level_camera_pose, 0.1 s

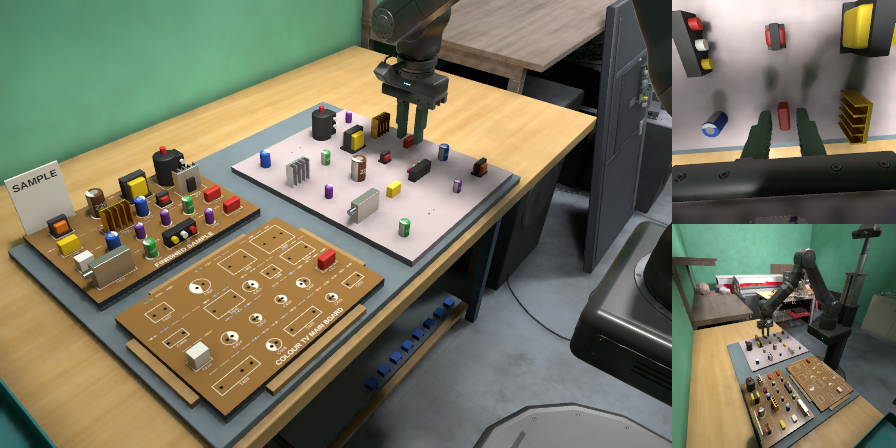R 146 478 916, 1 100 0, -76 1 65, 26. Camera 1291, 1 60 80, 100 -1 0
R537620479501600500424501565026

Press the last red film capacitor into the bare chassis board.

R537622479501600500424501566026
